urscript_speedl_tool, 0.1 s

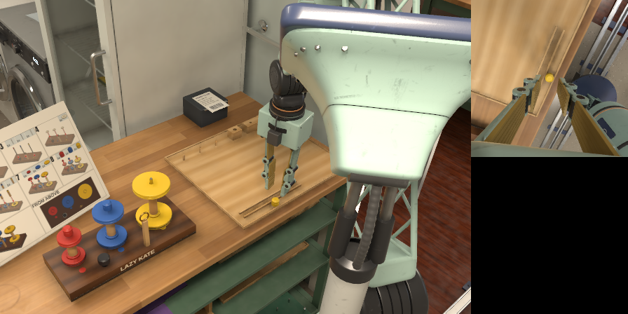R 154 922 1064, 0 100 0, 82 0 -57, 36. Base. Camera 1012, 2 62 79, 100 -4 0

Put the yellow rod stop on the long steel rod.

speedl(in_tool([-0.001, 0.000, 0.010, 0.00, 0.00, 0.00]), a=5)
rq_move(202)
set_base([0.000, 0.000, 0.00])
